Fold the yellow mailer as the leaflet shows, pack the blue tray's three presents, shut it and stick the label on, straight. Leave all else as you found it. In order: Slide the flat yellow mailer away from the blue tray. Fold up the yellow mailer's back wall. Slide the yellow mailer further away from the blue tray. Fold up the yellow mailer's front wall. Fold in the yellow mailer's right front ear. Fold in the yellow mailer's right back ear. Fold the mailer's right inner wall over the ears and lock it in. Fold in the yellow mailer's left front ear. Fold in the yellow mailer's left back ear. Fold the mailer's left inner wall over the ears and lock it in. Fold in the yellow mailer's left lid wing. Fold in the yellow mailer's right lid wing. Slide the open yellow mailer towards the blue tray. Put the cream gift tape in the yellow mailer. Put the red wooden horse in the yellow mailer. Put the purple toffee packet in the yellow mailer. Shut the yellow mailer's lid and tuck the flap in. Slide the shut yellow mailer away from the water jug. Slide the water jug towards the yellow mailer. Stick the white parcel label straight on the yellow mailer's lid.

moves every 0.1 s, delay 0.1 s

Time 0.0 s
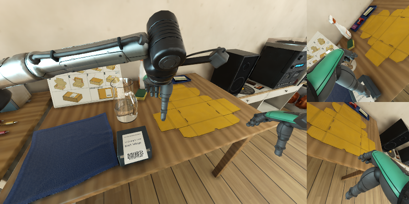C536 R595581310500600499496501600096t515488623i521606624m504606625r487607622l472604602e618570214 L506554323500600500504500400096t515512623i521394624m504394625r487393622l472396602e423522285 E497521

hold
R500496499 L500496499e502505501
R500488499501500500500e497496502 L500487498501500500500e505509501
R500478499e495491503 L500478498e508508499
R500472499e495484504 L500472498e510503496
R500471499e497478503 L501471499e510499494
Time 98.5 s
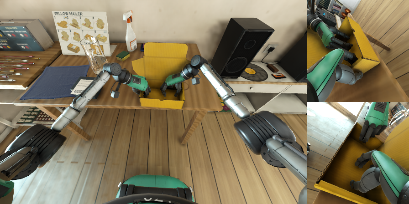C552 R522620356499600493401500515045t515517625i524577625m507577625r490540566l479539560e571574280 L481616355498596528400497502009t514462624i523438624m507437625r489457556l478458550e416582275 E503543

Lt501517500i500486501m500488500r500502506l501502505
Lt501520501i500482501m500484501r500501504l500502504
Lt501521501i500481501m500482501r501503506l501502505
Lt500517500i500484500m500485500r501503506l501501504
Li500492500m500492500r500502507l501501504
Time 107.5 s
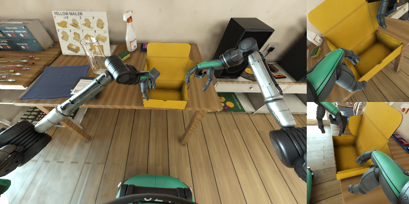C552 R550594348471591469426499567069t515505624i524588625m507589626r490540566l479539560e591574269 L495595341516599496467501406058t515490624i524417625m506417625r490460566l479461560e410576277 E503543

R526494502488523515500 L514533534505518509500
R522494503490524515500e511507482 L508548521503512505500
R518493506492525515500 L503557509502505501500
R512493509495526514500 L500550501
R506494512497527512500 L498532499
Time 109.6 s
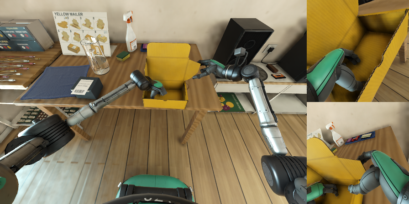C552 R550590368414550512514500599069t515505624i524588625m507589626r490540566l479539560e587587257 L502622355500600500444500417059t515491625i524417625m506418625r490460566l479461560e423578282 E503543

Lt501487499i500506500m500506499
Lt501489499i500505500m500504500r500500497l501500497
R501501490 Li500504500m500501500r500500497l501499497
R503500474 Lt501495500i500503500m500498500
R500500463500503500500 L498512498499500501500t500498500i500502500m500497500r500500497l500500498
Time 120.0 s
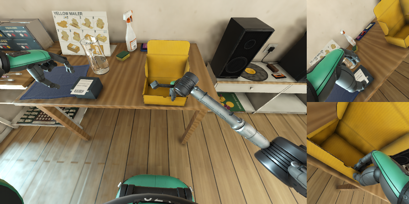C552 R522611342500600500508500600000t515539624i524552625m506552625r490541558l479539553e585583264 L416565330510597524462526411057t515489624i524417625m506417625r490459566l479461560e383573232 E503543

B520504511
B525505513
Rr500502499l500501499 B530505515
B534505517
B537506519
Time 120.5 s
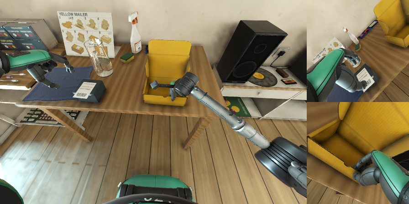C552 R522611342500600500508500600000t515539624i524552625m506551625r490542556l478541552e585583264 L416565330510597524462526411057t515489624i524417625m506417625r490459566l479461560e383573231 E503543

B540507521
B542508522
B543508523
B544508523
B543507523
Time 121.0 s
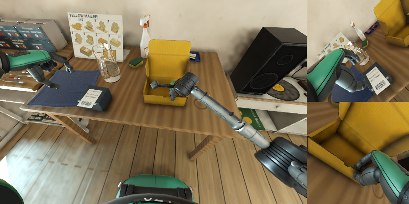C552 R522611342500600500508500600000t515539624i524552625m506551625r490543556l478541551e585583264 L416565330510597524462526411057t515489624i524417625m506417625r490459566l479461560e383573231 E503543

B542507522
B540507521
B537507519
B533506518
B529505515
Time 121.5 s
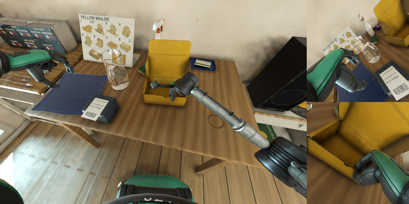C552 R522611342500600500508500600000t515539624i524552625m506551625r490543556l478541551e585583264 L416565330510597524462526411057t515489624i524417625m506417625r490459566l479461560e383573231 E503543

B525504513
B520503510
B514502507
B507501504
hold
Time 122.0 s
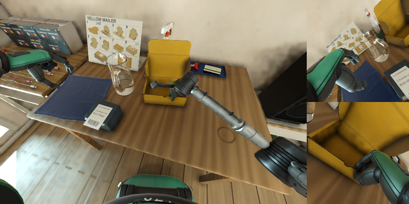C552 R522612341500600500508500600000t515539624i524552625m506552625r490543556l478541551e585583263 L416565330510597524462526411057t515489624i524417625m506417625r490459566l479461560e383573231 E503543

hold
hold
hold
hold
Rt501512496i498494498m500495498
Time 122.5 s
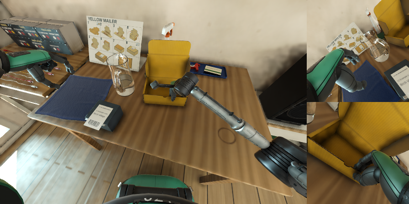C552 R522611342500600500508500600000t515539624i524552625m506552625r490543556l478541551e585583264 L416565330510597524462526411057t515489624i524417625m506417625r490459566l479461560e383573231 E503543

Rt500501500i500499500m500499500
Rt500499500i500501500m500501500
Rt500499500i500501500m500502500
Rt500499499i500502499m500502499
Rt500498500i500503500m500503500
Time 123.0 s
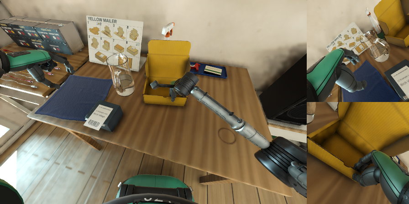C552 R522611342500600500508500600002t515537625i524554626m506554625r490543556l478541551e585583264 L416565330510597524462526411057t515489624i524417625m506417625r490459566l479461560e383573231 E503543

Rt500492500i500509500m500509500r500499502l500499502
Rt500487500i500514500m500514500r500498506l501498505
Rt500484500i500517500m500517500r500499504l500499504
Rt500483500i500518500m500518500r500497504
Rt500483500i499517500m500517500r500498504l500500502
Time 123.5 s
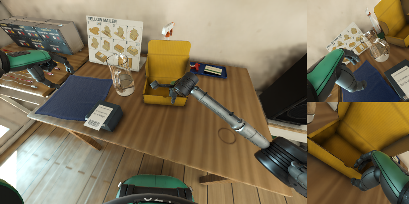C552 R522611342500600500508500600034t515522624i524571625m506571625r490541561l478540555e585583264 L416565330510597524462526411057t515489624i524417625m506417625r490459566l479461560e383573231 E503543

Rt500490500m500511500
hold
Rr500501502l501500502
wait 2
Rl500500501
hold
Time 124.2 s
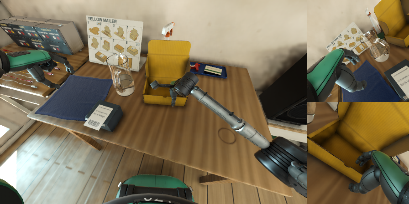C552 R522611342500600500508500600061t515509624i523585625m506584625r490540566l479539559e585583264 L416565330510597524462526411057t515489624i524417625m506417625r490459566l479461560e383573231 E503543

R500493500
R500479500
R505467499
R515462498500502500500
R529464497500504500500
R543468495500505500500
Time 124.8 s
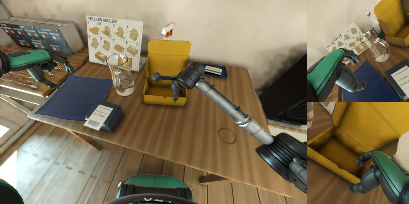C552 R525600341500600500509500600061t515509624i523585625m506584625r490540566l479539559e587580266 L416565330510597524462526411057t515489624i524417625m506417625r490459566l479461560e383573231 E503543

R553473494500505500500
R557475494499506500500e534484482
R559477493499506500500e534482480
R560480491500506500500e534482475
R560485490500505500500e533483470
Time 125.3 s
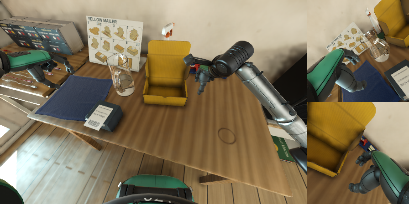C552 R551586339500600500519500598061t515509624i523585625m506584625r490540566l479539559e602573259 L416565330510597524462526411057t515489624i524417625m506417625r490459566l479461560e383573231 E503543

R560486490500504499500
R561488489500504499500
R561488488500504500500
R561489488499504500500
R561489488499504500500
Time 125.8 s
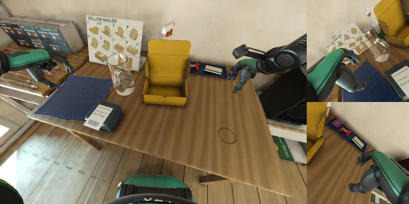C552 R582579333500600500527500596061t515509624i523585625m506584625r490540566l479539559e617562241 L416565330510597524462526411057t515489624i524417625m506417625r490459566l479461560e383573231 E503543

R561489489500504499500
R560488489500504499500e505494474
R561488489500504500500
R562489488500505500500
R562489488500505499500
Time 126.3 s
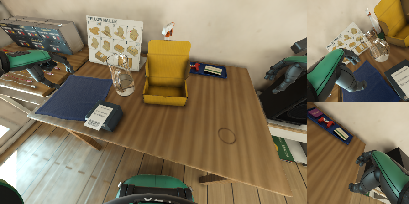C552 R614573327500600500533500594061t515509624i523585625m506584625r490540566l479539559e622556226 L416565330510597524462526411057t515489624i524417625m506417625r490459566l479461560e383573231 E503543

R561489488500504499500
R550491490500503499500
R527495495
hold
hold
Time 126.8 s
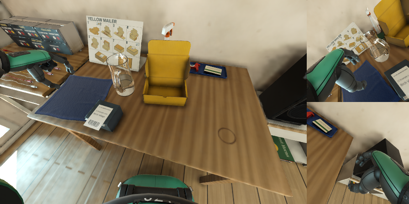C552 R640569322500600500539500592061t515509624i523585625m506584625r490540566l479539559e622557224 L416565330510597524462526411057t515489624i524417625m506417625r490459566l479461560e383573231 E503543

R499499500
R500502500 L500501500
R500508500e498511504 L500508500e501509502
R500517501499500501500e497525507 L500517501499500500500e502520504
R500525501e496535510 L500525501e503529505
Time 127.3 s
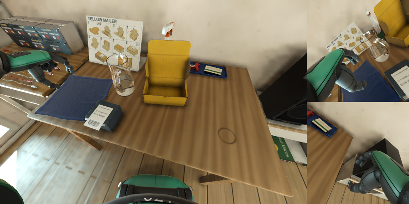C552 R640569322501600500539500592061t515509624i523585625m506584625r490540566l479539559e621558224 L416566330510597524462526411057t515489624i524417625m506417625r490459566l479461560e383573231 E503543

R500529502499501500500e495539509 L500528502e504531504
R500529501e495539508 L500528501e505532503
R500525500e496535507 L500525500e504530503
R500521499e497531507 L500520499500500500500e502527505
R500520499e498531507 L500520499e502527505
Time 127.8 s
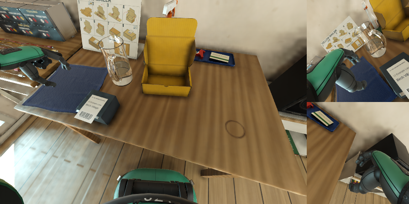C556 R640569316500600499539501592061t515509624i523585625m506584625r490540566l479539559e619562222 L415565324510597523462525411057t515489624i524417625m506417625r490459566l479461560e385574226 E503543

R500520500e498531508 L500520500e502528505
R500519500e498531508 L500520500e502528506
R500516499e498530509 L500516499501500500500e501527507
R500509498501500500500e499526510 L500509499e499523509
R499501498e499515507 L500501499e499512507
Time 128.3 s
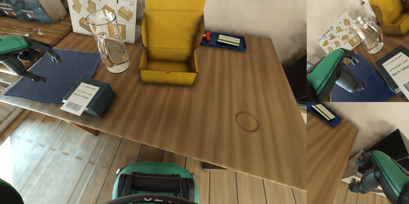C560 R639564309500600499539501592061t515509624i523585625m506584625r490540566l479539559e617563219 L415560317510597523462525411057t515489624i524417625m506417625r490459566l479461560e386573222 E503543

R500497499
hold
L500502499500500500500
hold
B500500501
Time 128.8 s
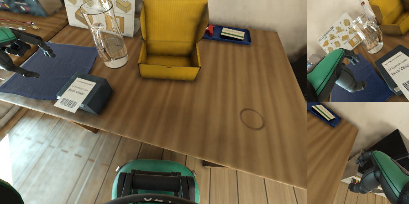C561 R639560307500600500539500592061t515509624i523585625m506584625r490540566l479539559e617563219 L415556315510597524462526411057t515489624i524417625m506417625r490459566l479461560e386572222 E503543

B501500509
B502500524
B504499540
B505499554
B506499564
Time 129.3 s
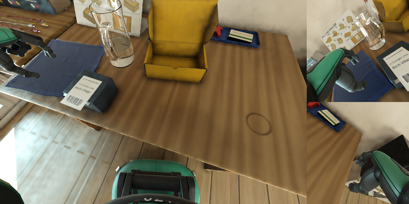C561 R639560307500600500539500592061t515509624i523585625m506584625r490540566l479539559e617563219 L415557315510597524462526411057t515489624i524417625m506417625r490459566l479461560e386572222 E503543

B506499572
B507499574
B507499573
B507499568
L500500500 B505499560
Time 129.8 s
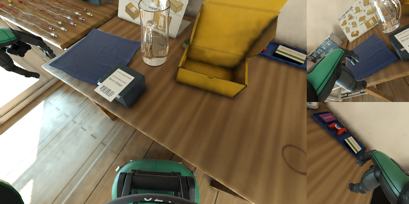C561 R639560307500600500539500592061t515509624i523585625m506584625r490540566l479539559e617563219 L415557315510597524462526411057t515489624i524417625m506417625r490459566l479461560e386573222 E503543

B504500547
B503500532
B502500515
hold
hold
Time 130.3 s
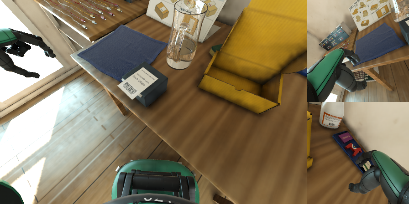C561 R639560307500600500539500592061t515509624i523585625m506584625r490540566l479539559e617563219 L415557315510597524462526411057t515489624i524417625m506417625r490459566l479461560e386573222 E503543

hold
hold
hold
hold
E499500
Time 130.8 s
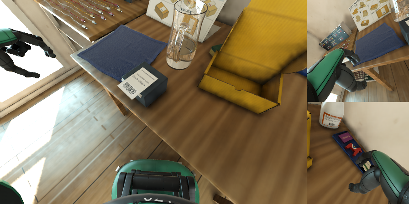C561 R639560307500600500539500592061t515509624i523585625m506584625r490540566l479539559e617563219 L415557315510597524462526411057t515489624i524417625m506417625r490459566l479461560e386572222 E503543

E487496
E460487
E426475
E393463
E371455
E363453
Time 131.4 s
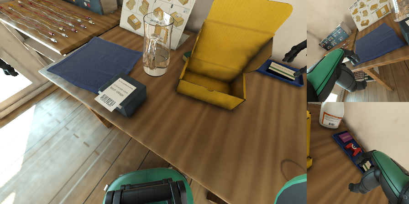C557 R618562335500600500517500598061t515509624i523585625m506584625r490540566l479539559e616564245 L398558292504597526483526405057t515489624i524417625m506417625r490459566l479461560e390574195 E489539

E372456
E396465
E432477
hold
hold
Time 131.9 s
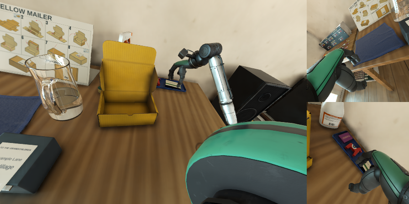C538 R538568381500600500459500591061t515509624i523585625m506584625r490540566l479539559e587571305 L380565222489597524540526412057t515489624i524417625m506417625r490459566l479461560e428581137 E454527

hold
hold
hold
hold
R497499522500508497500t500498500i500502500m500502500
R495499543501516494500t500493500i500507500m500507500
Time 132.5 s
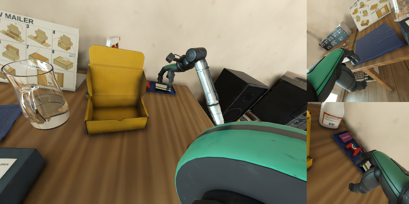C537 R530569382500600500455500589061t515509624i523585625m506584625r490540566l479539559e583572309 L380565216488597523544526414057t515489624i524417625m506417625r490459566l479461560e433581134 E451526

R501498554502521493500t500490500i500510500m500510500
R511498553503521495500m500508500
R522495551503521497500
R527495548503521498500e481483516
R523497544502520498500
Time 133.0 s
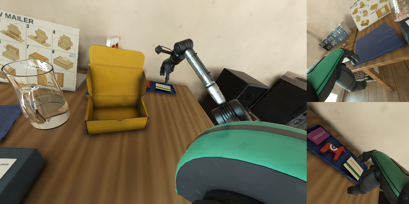C537 R534569407510599500485502599081t515499624i523595625m506595625r490540566l479539559e581551320 L380565216488597523544526414057t515489624i524417625m506417625r490459566l479461560e433581134 E451526

R514500537501516497500
R506500522501509497500
R501499508
hold
hold
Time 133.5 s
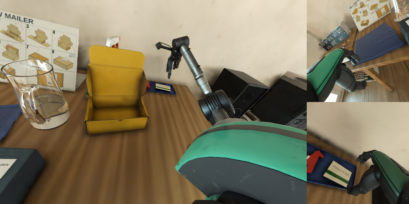C537 R541568421514599498508501600081t515499624i523595625m506595625r490540566l479539559e568550327 L380566216488597523544526414057t515489624i524417625m506417625r490459566l479461560e433581133 E451526

R498520501
R496538502
R496545502
R497539502
R498534501
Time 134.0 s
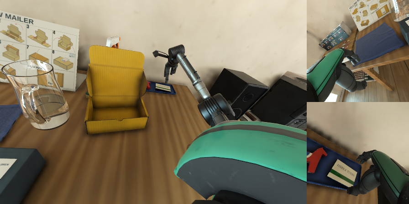C537 R540580422514599499508500600081t515499624i523595625m506595625r490540566l479539559e570554325 L380566216488597523544526414057t515489624i524417625m506417625r490459566l479461560e433581134 E451526

R499529500
R500517500
hold
hold
hold
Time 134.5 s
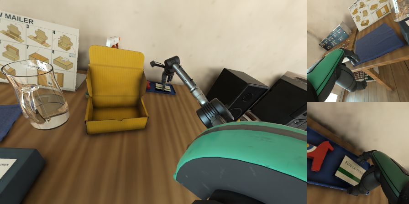C537 R539592422514599499508500600081t515499624i523595625m506595625r490540566l479539559e570558324 L380566216488597523544526414057t515489624i524417625m506417625r490459566l479461560e433581134 E451526

R500501500
R500504500
R500506500
R501506500
R500505500
R500505500
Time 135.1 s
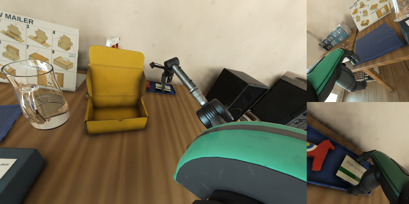C537 R539594422514599499508500600081t515499624i523595625m506595625r490540566l479539559e570559324 L380566216488597523544526414057t515489624i524417625m506417625r490459566l479461560e433581134 E451526

R500506500
R500506500
R500499500
hold
hold
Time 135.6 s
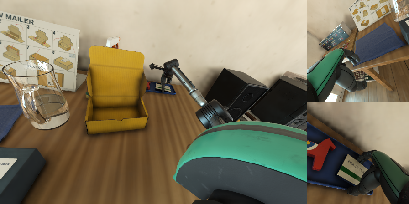C537 R539595423514599499508500600081t514499624i523595625m506595625r490540566l479539559e570559324 L380566216488597523544526414057t515489624i524417625m506417625r490459566l479461560e433581134 E451526

hold
hold
hold
R501500504
R501501508t501501500
R500505507
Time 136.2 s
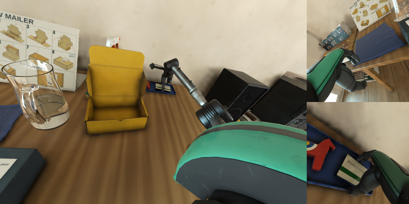C537 R539595423514599499508500600082t515498624i523595625m506595625r490540566l479539559e570559324 L380566216488597523544526414057t515489624i524417625m506417625r490459566l479461560e433581134 E451526

R500508504
hold
R500507501t502505501
Rt502506501
hold
